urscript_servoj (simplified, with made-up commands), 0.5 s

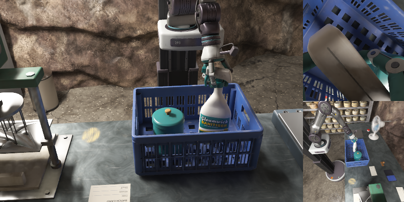R joints -9 33 121 -2 92, 482 65 1104, 47 7 -88, 13 -99 -1, 24, tips 0 -32 122, 10 6 121, -11 6 121. Torso joints 813. Camera 1326 -152 1589, -84 1 -54, 3 100 -4
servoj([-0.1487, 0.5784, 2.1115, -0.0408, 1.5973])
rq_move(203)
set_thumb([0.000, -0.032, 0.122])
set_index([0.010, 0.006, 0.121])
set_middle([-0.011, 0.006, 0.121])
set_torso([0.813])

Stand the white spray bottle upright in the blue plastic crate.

servoj([-0.1490, 0.6601, 2.1305, -0.1420, 1.5980])
rq_move(235)
set_thumb([0.000, -0.023, 0.120])
set_index([-0.004, -0.005, 0.111])
set_middle([0.004, -0.005, 0.110])
